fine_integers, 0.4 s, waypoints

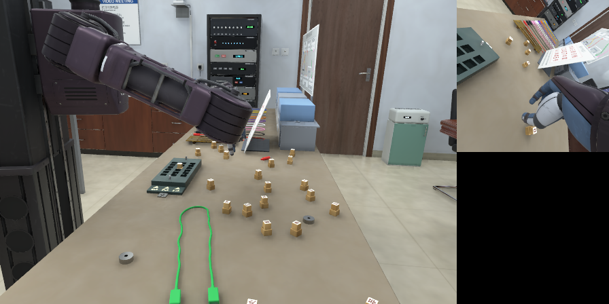R 411 110 89, 15 -4 -99, 28 96 0, 11, tips 13 23 104, 12 56 106, 6 37 62, -8 33 55, -18 33 50. Base. Camera 280 -824 359, 12 95 -28, 99 -12 1
41081,11017,8944,4302,29592,-339,1117,1260,2279,10424,1231,5626,10557,568,3685,6216,-820,3347,5513,-1790,3260,4979,0,0,0

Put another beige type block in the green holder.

46915,9298,8444,12953,28120,-362,1223,1213,2302,10441,1212,5660,10524,564,3692,6233,-824,3335,5507,-1743,3248,4922,36,-22,6
